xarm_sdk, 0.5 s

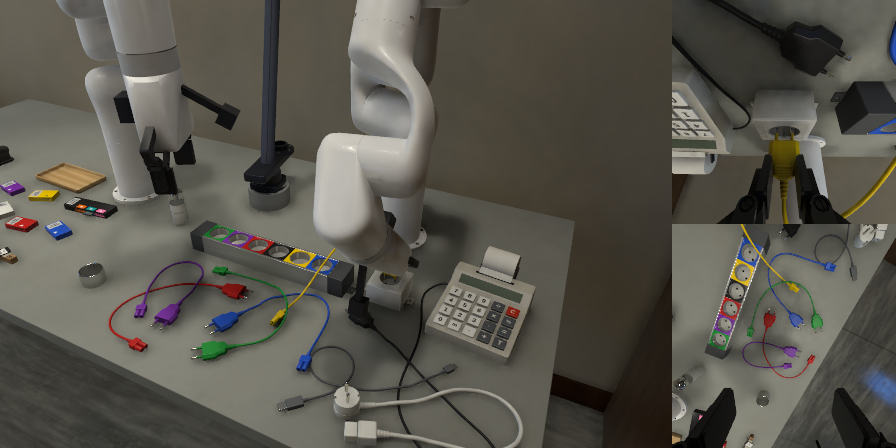R 389 37 1057, 0 4 -100, 96 28 1, 89. L 278 348 879, -68 11 -73, -16 -99 -1, 23. Camera 945 458 1390, -80 -24 -55, -29 96 0
right.set_servo_cartesian([389.0, 37.4, 1057.0, 179.2, -2.2, 106.0])
right.set_gripper_position(850)
left.set_servo_cartesian([277.5, 348.0, 879.0, -179.4, 43.5, -8.6])
left.set_gripper_position(217)

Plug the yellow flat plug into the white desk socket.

right.set_servo_cartesian([389.0, 37.5, 1057.1, 179.3, -2.2, 106.1])
left.set_servo_cartesian([277.3, 348.0, 870.9, -179.3, 44.5, -8.5])
left.set_gripper_position(2)
